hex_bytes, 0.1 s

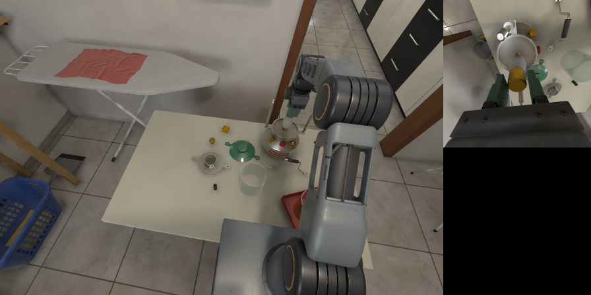R 279 579 575, 0 100 0, -17 0 -98, 38. Base. Camera 812, 0 83 56, 100 0 0

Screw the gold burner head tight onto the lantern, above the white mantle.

80080080080380056A98F800800800
